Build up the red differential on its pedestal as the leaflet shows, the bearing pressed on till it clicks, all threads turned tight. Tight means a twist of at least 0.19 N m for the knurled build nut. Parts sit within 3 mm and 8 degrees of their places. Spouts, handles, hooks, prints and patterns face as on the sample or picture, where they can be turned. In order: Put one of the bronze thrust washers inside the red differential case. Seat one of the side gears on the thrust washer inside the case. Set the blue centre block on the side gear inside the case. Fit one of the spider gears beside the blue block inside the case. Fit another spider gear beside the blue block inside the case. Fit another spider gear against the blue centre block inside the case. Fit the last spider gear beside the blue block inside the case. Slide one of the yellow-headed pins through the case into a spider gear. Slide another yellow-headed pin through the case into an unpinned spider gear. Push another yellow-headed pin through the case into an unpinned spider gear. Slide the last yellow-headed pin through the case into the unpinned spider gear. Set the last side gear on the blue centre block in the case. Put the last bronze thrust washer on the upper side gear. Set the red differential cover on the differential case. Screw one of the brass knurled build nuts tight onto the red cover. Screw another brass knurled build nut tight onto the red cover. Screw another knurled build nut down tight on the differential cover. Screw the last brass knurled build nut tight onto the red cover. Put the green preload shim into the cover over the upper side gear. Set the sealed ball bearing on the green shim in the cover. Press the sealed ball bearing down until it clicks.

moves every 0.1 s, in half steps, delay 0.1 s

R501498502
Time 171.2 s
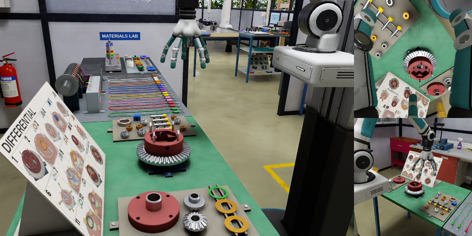C522 R510551517500600500508500400158t500410647i585472647m553573647r447573647l415472647e592428513

Ri502499499l498499499
Ri510497495l490497495
Ri519494489l481494489
Ri518494489l482494489
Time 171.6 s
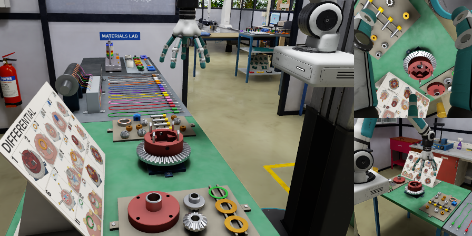C522 R510551517500600500508500400158t500410647i591470644m553573647r447573647l409470644e592428513

Ri516495489l484495489
Ri512496491l488496491
hold
hold
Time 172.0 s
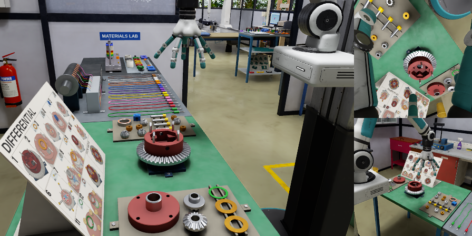C522 R510551517500600500508500400158t500410647i611464631m553573647r447573647l389464631e592428513

R504498499500502500500
R506492485500510500500t500504500m498497500r502497500
R511488464500518500500t500507500m496494500r504494500
R518506437500524500500t500510500m494492500r506492500
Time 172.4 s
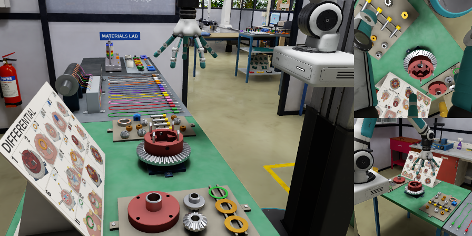C522 R510550515500600500503500400158t500412647i613463629m551571647r449571647l387463629e593428512

R522528416500528500500t500510500m494492500r506492500
R524544405500530500500t500509500m494492500r506492500
R524548405498530501500t500507500m494491500r506491500
R526552405498528501500t500505500m494491500r506491500
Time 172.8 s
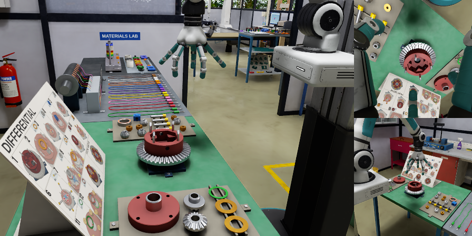C522 R514556496500600501482501402134t500425647i613463629m544561647r456561647l387463629e592428507

R525550404498528501500t500505500m494491500r506491500
R525550404498530501500t500506500m494491500r507491500
R525550406497530500500t500507500m493491500r507491500
R525550406497528500500t500508500m493491500r507491500
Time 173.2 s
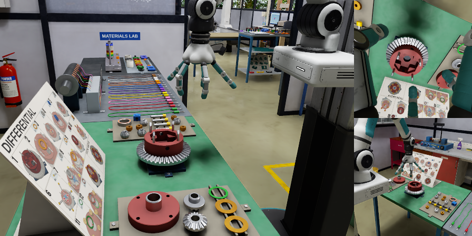C522 R519568476500600501461501408111t500432647i613463629m537550647r464550647l387463629e587431499

R524548405498528501500t500508500m493491500r507491500
R524548405498530501500t500508500m493491500r507491500
R525548406497530500500t500508500m493491500r507491500
R525550406497528500500t500509500m497496500r503495500
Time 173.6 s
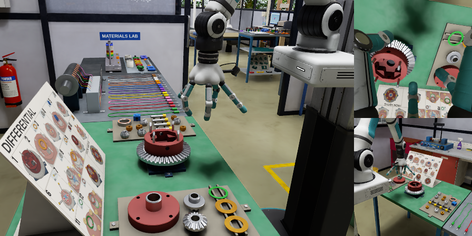C522 R524579455500600501442500418087t500442647i613463629m528539647r472539647l387463629e582437488

R524550405500528500500t500510500m497495500r503495500
R524550405498530501500t500510500
R524548405498530501500t500504499m499499499r501499499
R525548406497528500500t500509498i499501501m494492498r506493498l501501501
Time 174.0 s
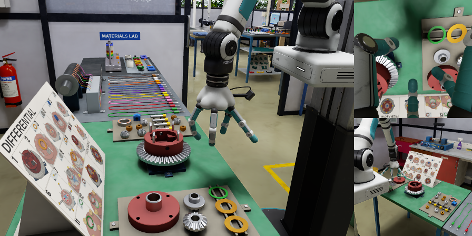C522 R529590434500600501426500433071t500454647i613463629m525534647r475534647l387463629e577445475

R524548405497528500500t500502500i500501500m499499500r501499500l500501500
R524550405498530501500t500502500i500500499l500500499
R524550405498530501500t500501501i501499499l499499499
R525548406497528500500
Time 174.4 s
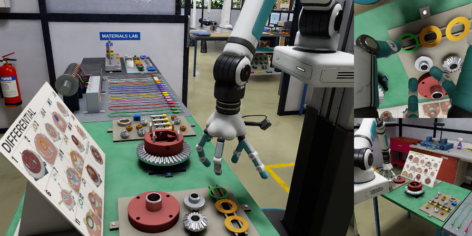C522 R533601413500600501413500450065t500457646i612464630m523532647r477532647l388464630e576456461

R525548406497528500500r499501500
R523552410498528501500
R520554423498528501500
R513548448498522501500
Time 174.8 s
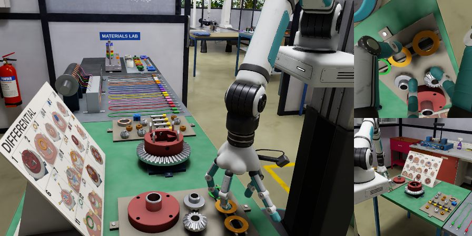C522 R538612393500600501405500469065t500459647i613463629m524532647r476533647l387463629e577470448

R508538474497516500500
R504520492
hold
hold
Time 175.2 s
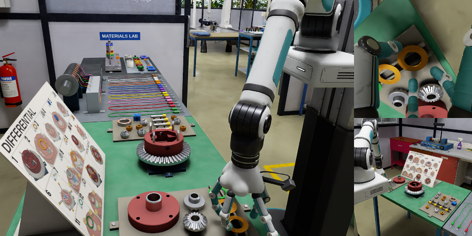C522 R539619387500600500402500479065t500459647i613463629m524532647r476533647l387463629e577479443

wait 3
R502496503
hold
R502496503
hold
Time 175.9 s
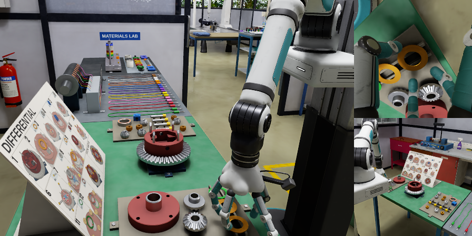C522 R539619387500600500402500479065t500459647i613463629m524532647r476533647l387463629e577479443

hold
R501510502
R502522503
R502526503
R502520503501500502500
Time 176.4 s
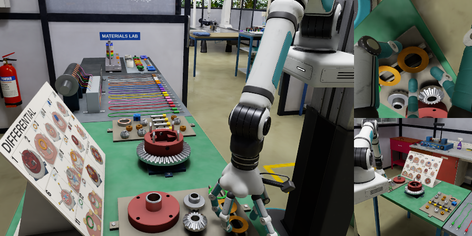C522 R539621388500600500402500479065t500459647i613463629m524532647r476533647l387463629e577481442

R502512503
R503502500500500500500
hold
hold
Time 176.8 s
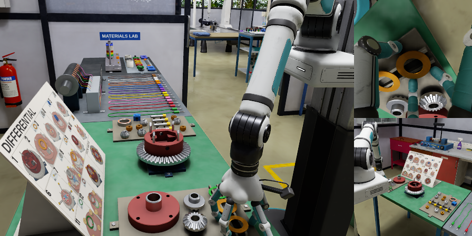C522 R539625388500600500402500479065t500459647i613463629m524532647r476533647l387463629e576483441

Rt500502500m499498500r501498500
Rt500505500m497496500r503496500
Rt500506500r503496500
Rt500503499i499500501m498498499r502498499l501500501
Rt500503499i497501502m498497499r502497499l503501502
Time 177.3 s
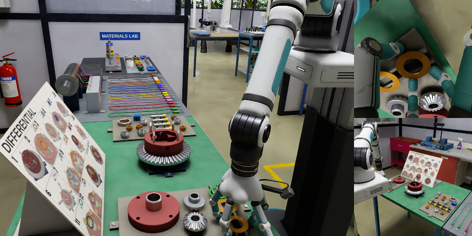C522 R539625388500600500402500479058t500463647i613463629m522530647r478530647l387463629e576483442

Rt500503499i496501503m498497499l504501503
R502496503i497501503l503501503
R502488503i495502504l505502504
R501476502i495502504l505502504
R501454502500498500500i497501503l503501503
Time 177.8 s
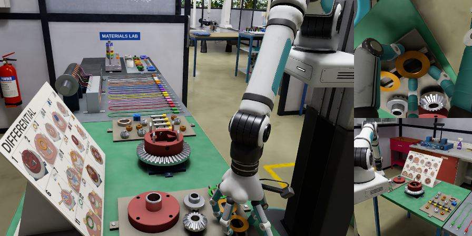C522 R540624388500600500402500479055t500465646i609464633m521528646r479529646l391464633e577482442

R500430503500496500500i498501502l502501502
R496410508500492500500
R491402522500488500500i500501500l500501500
R475416546500486500500
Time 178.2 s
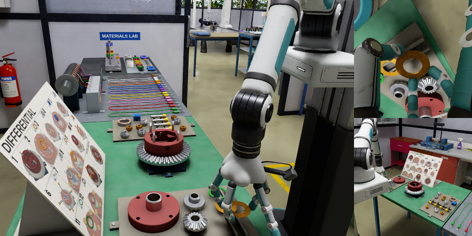C522 R539611388500600500403500475055t500465646i605466636m521528646r479529646l395466636e579473445

R460436573500486500500i500500499l500500499
R450456587502486499500i499500501l501500501
R447466592502486499500
R446476595500488500500
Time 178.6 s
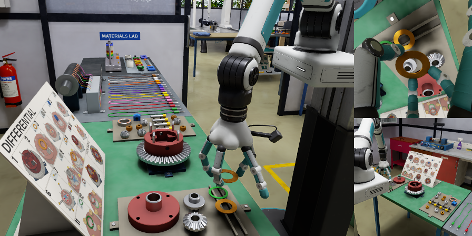C522 R531597401500600500406500465055t500465646i605466636m521528646r479529646l395466636e577460456

R448480597501488502500i500499499l500499499
R448484597501488502500i502499498l498499498
R445486596500488500500
R445486596500488500500i499500501l501500501
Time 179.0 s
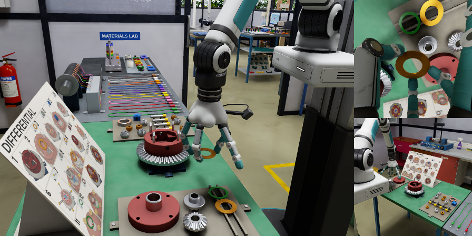C522 R520593421500600500410500457055t500465646i604466636m521528646r479529646l396466636e572454467

R446488598503488500500
R445488596501490502500
R445488596500490500500i500501500l500501500
R445490596500488500500
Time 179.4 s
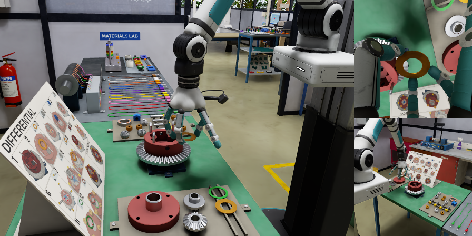C522 R507590442500600500414500449055t500465646i604466637m521528646r479529646l396466637e567452477

R446498595501488502500
R450512590501486502500i499500500l501500500
R456524581501486502500
R471534554502490499500
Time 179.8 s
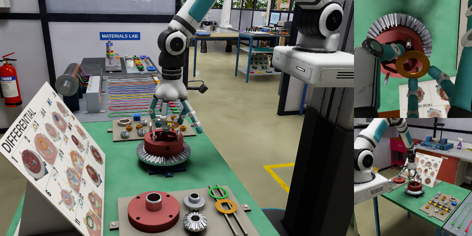C522 R496591462500600500419500441055t500465646i604467637m521528646r479529646l396467637e561454487

R488536527500494500500
R499522508501496502500
hold
R503498500
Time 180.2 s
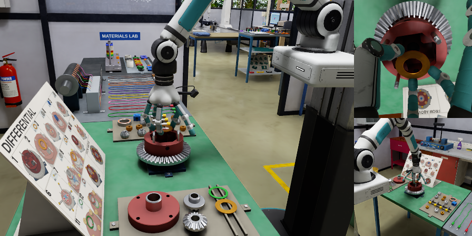C522 R491597469500600500423500437055t500465646i603467637m521528646r479529646l397467637e556458490

hold
hold
hold
R501508502
R501520502
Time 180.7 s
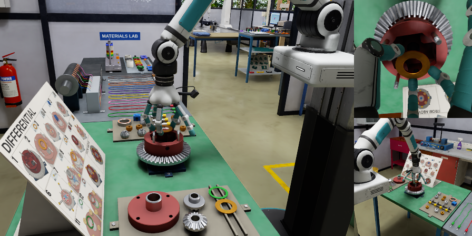C522 R491598469500600500423500436055t500465646i603467637m521528646r479529646l397467637e556458489

R501524502
R501520502
R503512500
Rm499499500r501498500
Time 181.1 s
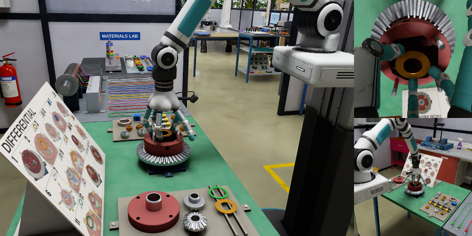C522 R491602469500600500423500437055t500465646i603467637m521528646r479529646l397467637e554461489

R501498502t500501500r500499500
Rt500499500m500501500r500501500
Rr500501500
Rt500499500m501501500r499501500
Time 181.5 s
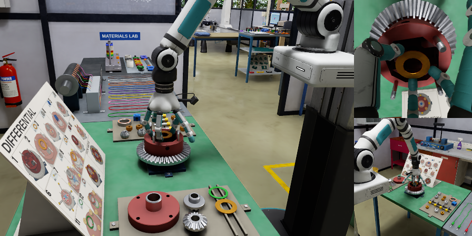C522 R491603469500600500423500436056t500464647i603467637m521529647r478529647l397467637e554462489

Rt500499500m501501500r499501500
Rt500498500i503499498l497499498
Ri506498496m501501500l494498496
Ri507498495m501501500l493498495
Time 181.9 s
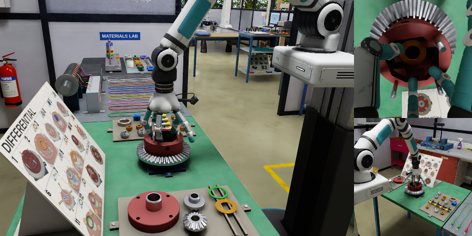C522 R491603469500600500423500437059t500463647i604466636m522530647r478531647l397467636e554462489

Ri506498495l494498495
hold
Rl497499497
Ri502499498
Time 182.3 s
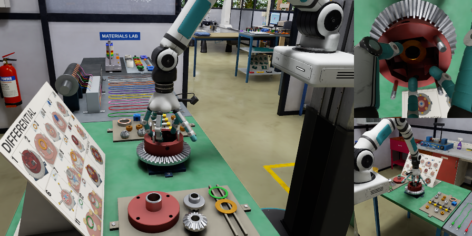C522 R491603469500600500423500437061t500462647i611464631m523531647r477531647l389464631e554462489

hold
hold
R502476503
R502452503
R501434502500496500500
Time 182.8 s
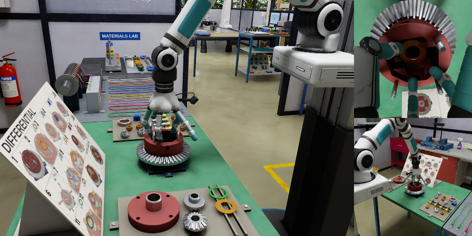C522 R491602469500600500423500436061t500462647i613463629m523531647r477531647l387464629e554461489

R502432499500490500500t500499500m501501500r499502500
R505444486500478500500t500497500m502503500r498503500
R511460472500468500500t500497500
R515484454500464500500
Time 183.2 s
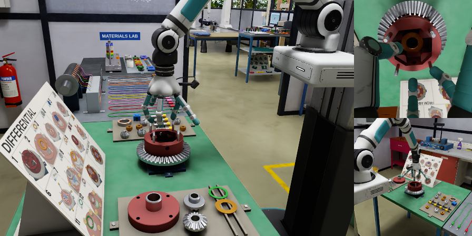C522 R492589468500600500428500430063t500460647i613463629m523532647r477532647l387464629e560453490

R519502438500464500500
R522516429500464497500
R524520425500462500500
R524524422498462501500
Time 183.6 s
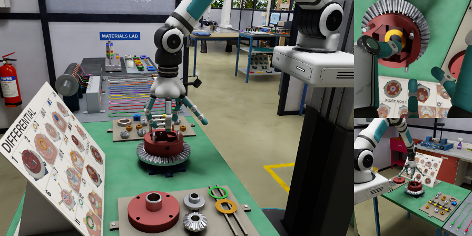C522 R495588455500600501449501414067t500458647i613463629m525534647r475534647l387464629e562454484

R526526421498462501500
R524526419499462498500
R524528419499462498500
R524528419500462500500
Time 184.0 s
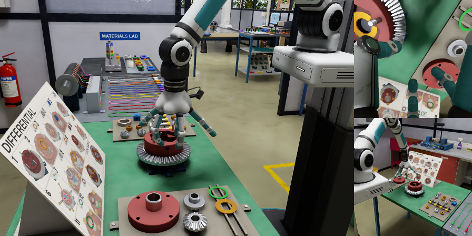C522 R500594438500600501476501403067t500458647i613463629m525534647r475534647l387464629e562459474

R524526419498464501500
R524526419498464501500
R524526419498462501500
R524528419499462498500
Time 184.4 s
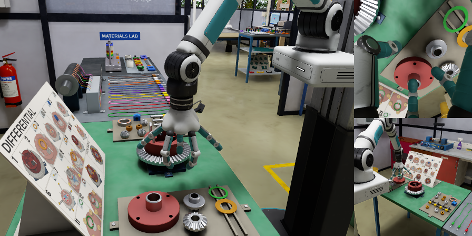C522 R505600420500600501503501400067t500458647i613463629m525534647r475534647l387464629e563467464

R524528419499462498500
R524528419498462501500
R524528422498462501500
R523530428498464501500
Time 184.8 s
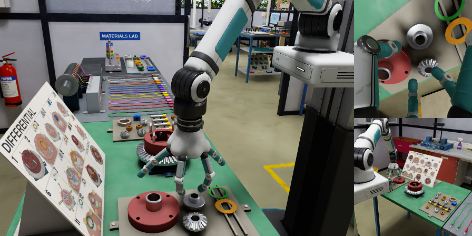C522 R509607402500600501531501405067t500458647i613463629m525534647r475534647l387464629e565476455

R520534437497466500500
R515534456497470500500
R509532478498478501500
R504518492498488501500
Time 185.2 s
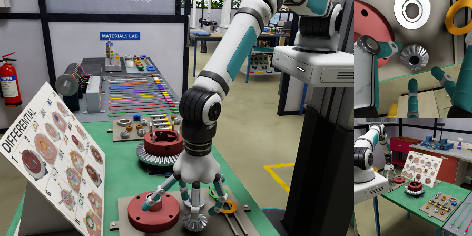C522 R513614388500600500554500416067t500458647i613463629m525534647r475534647l387464629e567487448

hold
hold
hold
R502510503
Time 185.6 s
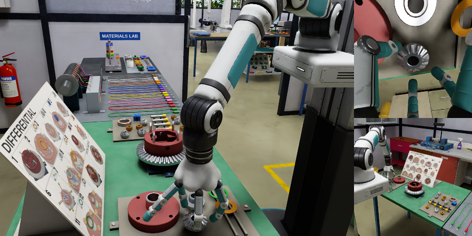C522 R514617387500600500559500419067t500458647i613463629m525534647r475534647l387464629e567490447

R502522503
R502528503
R501522504
R501512504
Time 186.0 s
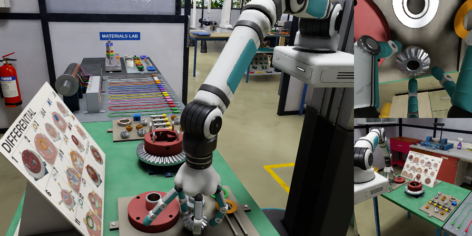C522 R514621387500600500558500419067t500458647i613463629m525534647r475534647l387464629e566493446

R501502502
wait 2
Rt500502500m499498500r501498500
Rt500505500m497496500r503496500
Rt500505500m497496500r503496500
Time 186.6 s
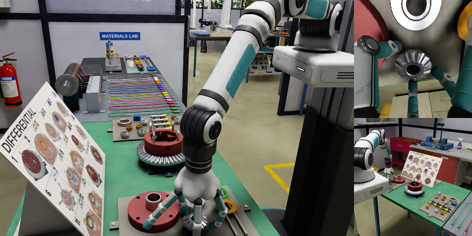C522 R513623387500600500558500419067t500459647i613463629m525534647r476533647l387464629e566494446

Rt500505500m497496500r503496500
Rt500505500m497496500r503496500
Rt500502500m499499500r502498500
Rt500505498i498501501m496495498r503496498l502500501
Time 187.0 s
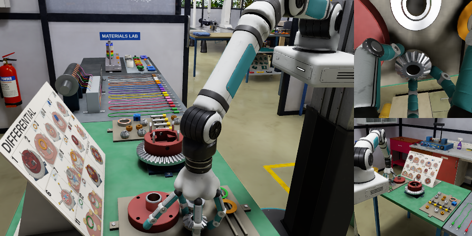C522 R513623387500600500558500419057t500464647i613463629m522530647r478529647l387464629e566494446

Rt500511495i495502505m493491496r506491496l506502505
Rt500516493i494502505m491488494r509488494l506502505
R501490502t500515494i494502505l506502505
R501482502t500515494i494502505m491488495l506502505
R501468502i494502505r509489495l506502505
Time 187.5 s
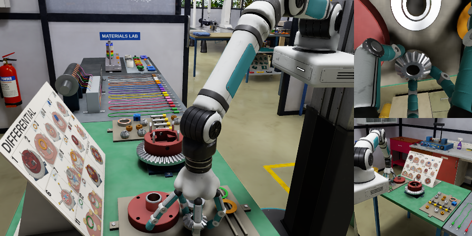C522 R513622387500600500558500419054t500466646i606466635m521529646r479528646l394466635e566494446

R500458507i494502504l506502504
R496442528i494502504l506502504
R488436554i494502504l507502504
R480440580502498499500i493502504l507502504
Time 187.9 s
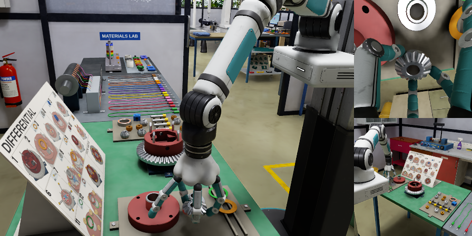C522 R513613391500600500558500419054t500466646i599468640m521529646r479528646l401468640e566487448

R476452595l507502504
R476456601500498500500l506502503
R474456602i497501501l505502502
R475458604500498500500i497501501
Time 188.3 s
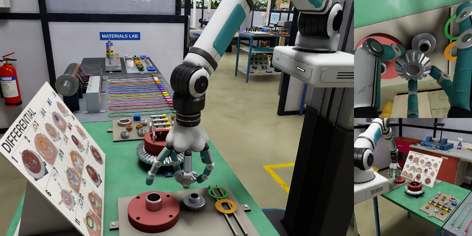C522 R507603410500600499559500420054t500466646i593470643m521529646r479528646l409470644e564472458

R475458604i497501501
R474458602503498500500
R474458602
R475460604502498499500
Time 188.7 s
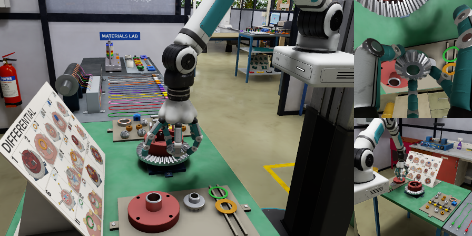C522 R501595432500600500561500420054t500466646i590471645m521529646r479528646l411471645e563462470

R474462605500498500500
R472470606500498500500
R474482605
R476504598500498500500
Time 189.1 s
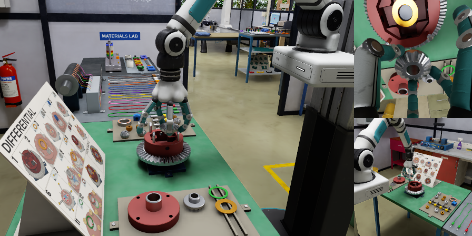C522 R495589454500600500562500421054t500466646i590471645m521529646r479528646l411471645e562455482

R479526586
R488540554503498500500
R497540522
R501522504
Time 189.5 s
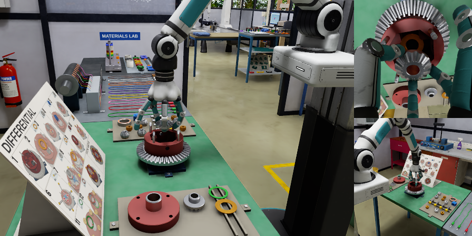C522 R491595469500600500563500422054t500466646i590471645m521529646r479528646l411471645e558456490

R501504502
hold
hold
R501508502
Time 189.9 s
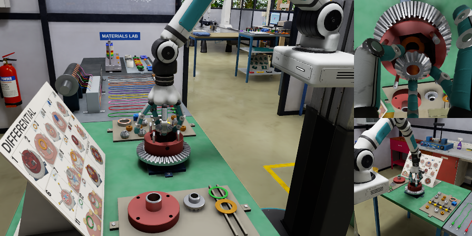C522 R491597469500600501563500422054t500466646i590471645m521529646r479528646l411471645e556458489

R501520502
R501526502499498498500
R501522502m490489495r510490495
hold
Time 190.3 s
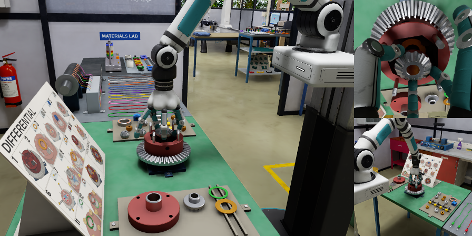C522 R491602469501600500563500423054t500466646i590471645m521529646r479528646l411471645e554461489

R504502502t500511496m493492496r508492496
Rt500504499m498497499r502497499
Rt500499500m501500500r499500500
Rr499500500
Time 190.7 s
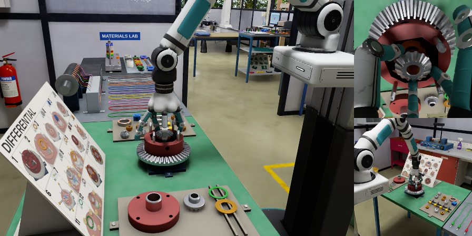C522 R492603469501600500563500423056t500465646i590471645m522529647r479529647l411471645e554462489

Rt500499500m500501500r500501500
R501496502m500501500r500501500
Rt500497500i511497494m501502500r499502500l490497495
Ri513496492m501502500l482494490
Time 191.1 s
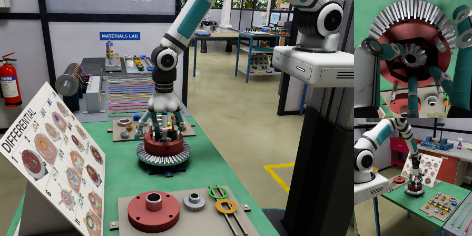C522 R491603469501600500563500423058t500464646i590471645m522530647r478530647l411471645e554462489

Ri517495490r499502500l485495491
Ri514495490l488496491
Rl491497493
Ri504498496
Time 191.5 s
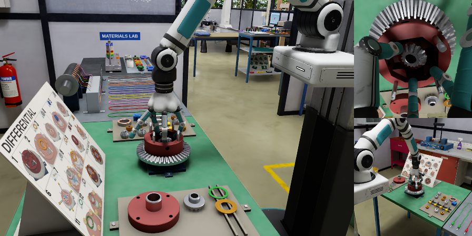C522 R491603469501600500563500423062t500461646i609465633m523532647r477532647l393465634e554462489

Ri504499496l496498496
hold
hold
R501476502i503499498l499500499
